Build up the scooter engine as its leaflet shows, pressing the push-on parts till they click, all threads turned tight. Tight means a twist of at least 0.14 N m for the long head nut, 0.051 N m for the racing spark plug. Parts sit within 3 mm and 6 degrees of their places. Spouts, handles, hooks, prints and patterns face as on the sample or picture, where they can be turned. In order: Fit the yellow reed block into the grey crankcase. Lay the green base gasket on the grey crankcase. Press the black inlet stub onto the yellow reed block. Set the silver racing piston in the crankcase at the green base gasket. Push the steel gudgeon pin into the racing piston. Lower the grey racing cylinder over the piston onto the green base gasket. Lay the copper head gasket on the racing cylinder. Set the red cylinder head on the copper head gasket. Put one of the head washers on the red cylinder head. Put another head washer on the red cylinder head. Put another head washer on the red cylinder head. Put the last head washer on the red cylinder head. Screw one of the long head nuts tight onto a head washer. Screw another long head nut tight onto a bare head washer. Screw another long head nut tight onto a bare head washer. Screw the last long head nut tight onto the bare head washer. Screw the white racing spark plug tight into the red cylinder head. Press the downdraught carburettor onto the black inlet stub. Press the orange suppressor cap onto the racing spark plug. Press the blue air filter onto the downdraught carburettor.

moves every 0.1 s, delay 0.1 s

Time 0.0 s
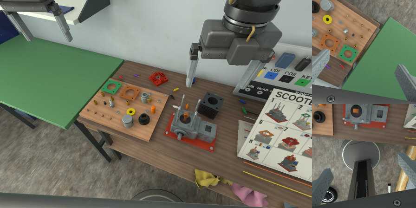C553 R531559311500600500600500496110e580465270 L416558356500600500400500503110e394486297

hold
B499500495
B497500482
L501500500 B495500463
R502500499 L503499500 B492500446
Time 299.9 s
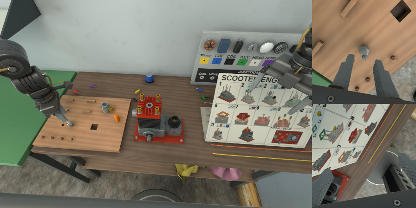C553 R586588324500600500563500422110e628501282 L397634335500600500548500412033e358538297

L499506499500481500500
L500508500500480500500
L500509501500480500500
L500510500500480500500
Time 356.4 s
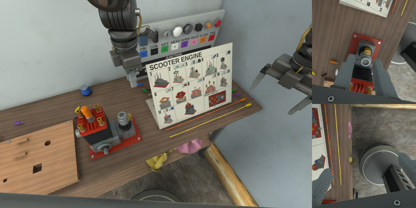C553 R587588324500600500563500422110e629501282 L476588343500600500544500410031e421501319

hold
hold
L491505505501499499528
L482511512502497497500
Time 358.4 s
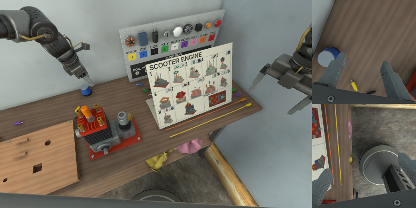C553 R586588324500600500563500422110e629501282 L412625383519597516560501420059e378537316

L464527523503497497500
L470528520502497496500
L480525514502497496500
L489520508503497496500
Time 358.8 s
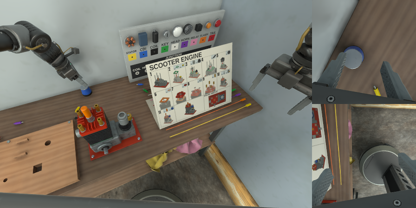C553 R586589324500600500563500422110e628501282 L398636391524595520564500423059e380547318

L497511503
hold
L501499500500499500500
hold
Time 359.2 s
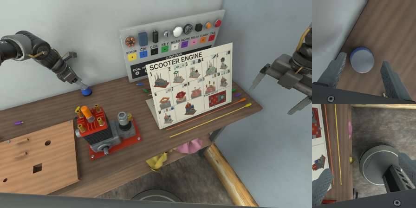C553 R586589324500600500563500422110e629501282 L396641393526594522566500424059e379550318

hold
L499509500
L498517499
L498520498
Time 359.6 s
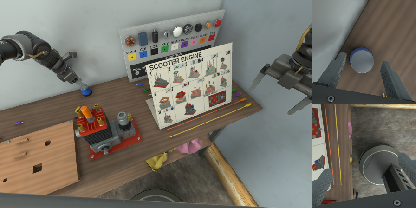C553 R586589324500600500563500422110e628501282 L396643393526594522566500425059e379552318

L499515500
L500510500
hold
hold
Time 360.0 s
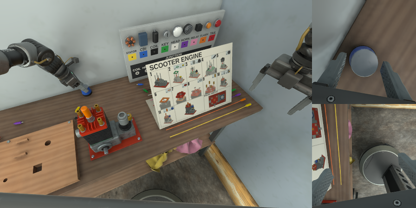C553 R586589324500600500563500422110e628501282 L396648392526594522566500425059e380555319

L500499500500500500472
hold
hold
hold
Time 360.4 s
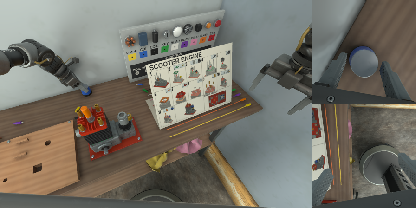C553 R586589324500600500563500422110e628501282 L395648393526594522566500425043e380555319

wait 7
L501499500
hold
hold
hold
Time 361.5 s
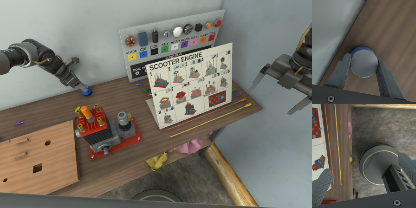C553 R586589324500600500563500422110e628501282 L396648393526594522566500425042e380555319

L500489499
L501477498
L508466493
L516464484
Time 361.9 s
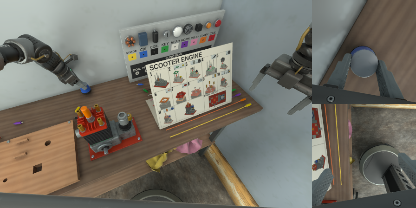C553 R586589324500600500563500422110e628501282 L397640391526594523566500425042e378549317

L526466475
L531469470
L535472466
L536473466
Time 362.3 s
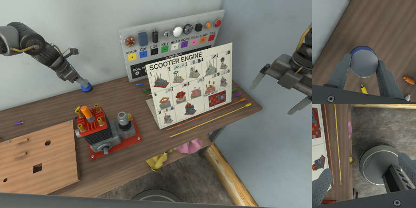C553 R586589324500600500563500422110e628501282 L409627381525594523566500425042e370540310

L537473465e493482490
L537473465e496481492
L537473465
L537474466
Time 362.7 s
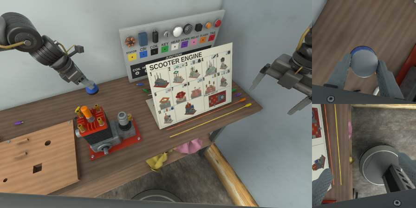C553 R586589324500600500563500422110e628501282 L424616366525594523566500425042e367533306

L537474466
L537474466
L537474465
L537474465e515475504
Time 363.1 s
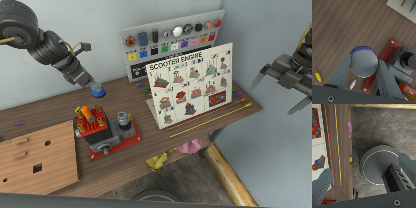C553 R586589324500600500563500422110e628501282 L439606353525594523566500425042e370526306

L537476465
L538479465
L537487465
L534496468
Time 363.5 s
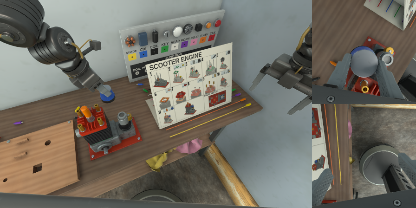C553 R586588324500600500563500422110e628501282 L454597339525594523566500425042e378516310

L528510474
L520520481
L511524489
L505522495
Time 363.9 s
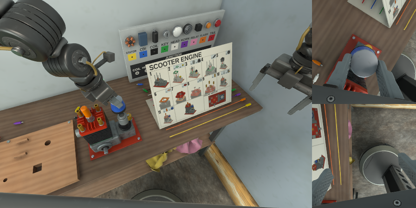C553 R586588324500600500563500422110e628501282 L463604330525594522566500425042e387518316

L501513499
hold
hold
hold
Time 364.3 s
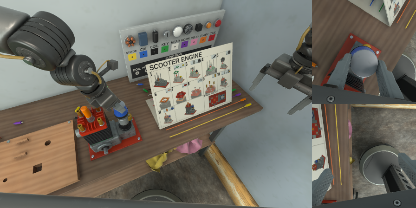C553 R586588324500600500563500422110e628501282 L463607330526594522566500425042e388520318

L500502500
L499504500
L499506499e501501501
L499506499
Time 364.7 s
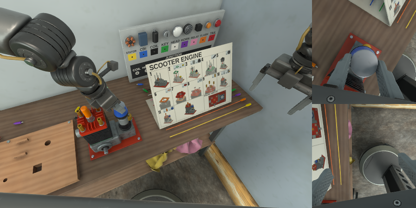C553 R586588324500600500563500422110e628501282 L463609330526594522566500425042e388521318

L500507499
L500508500
L500508500
L500507500
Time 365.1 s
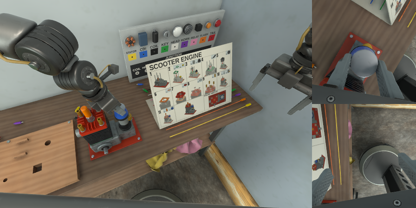C553 R586588324500600500563500422110e628501282 L463612330526594522566500425042e389523319

L500504500
hold
hold
hold
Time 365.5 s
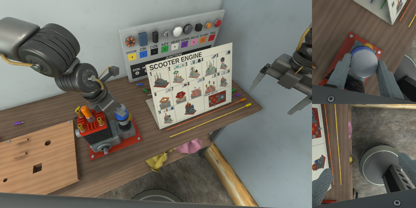C553 R586588324500600500563500422110e628501282 L463613330526594522566500425042e389524319

L501505500
L501510501
L502515501
L502519502
hold
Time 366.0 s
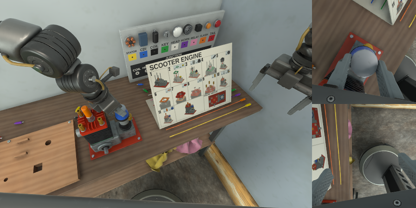C553 R586588324500600500563500422110e629501283 L463613331526594523566500425042e389525321

hold
L502519501
hold
hold
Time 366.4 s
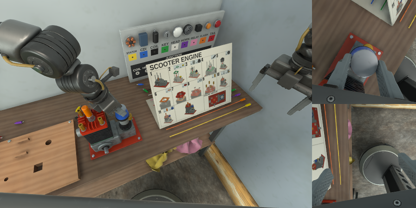C553 R586588324500600500563500422110e629501283 L463613331526593524566500425042e388525321

L502514501
L501509500
L501505500
L501502499499501501511
L501501499
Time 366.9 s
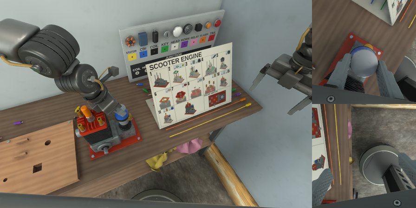C553 R586588324500600500563500422110e628501282 L463613330526594523566500425042e388525320

hold
hold
L500500500
hold
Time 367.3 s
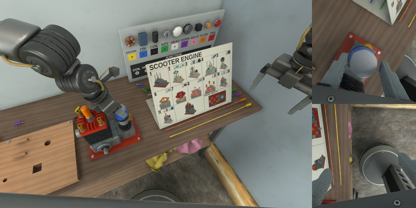C553 R586588324500600500563500422110e628501282 L463613330526594523566500425053e389525320

hold
hold
L500490500
L501478499
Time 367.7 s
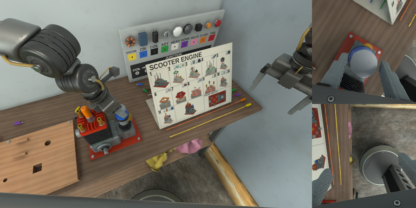C553 R586588324500600500563500422110e628501282 L463613330526594522566500425053e389524319

L502464494e500468487
L504457487e502460483
L506455482
L506459480
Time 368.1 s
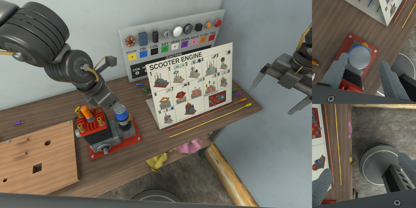C553 R586588324500600500563500422110e628501282 L464598327526594523566500425053e389509313

L505469484
L504479489
L502490494
hold
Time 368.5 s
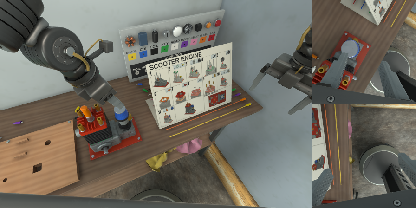C553 R586588324500600500563500422110e628501282 L466586321526594523566500425053e390501308

hold
hold
hold
hold
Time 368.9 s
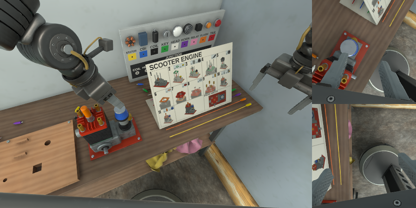C553 R586588324500600500563500422110e628501282 L466586321526594522566500425053e390501308

hold
hold
hold
hold
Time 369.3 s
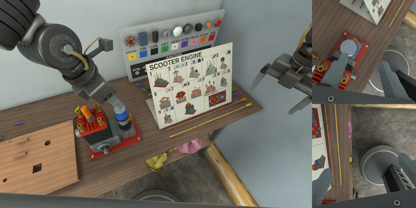C553 R586588324500600500563500422110e628501282 L466586321526594522566500425053e390501308

done
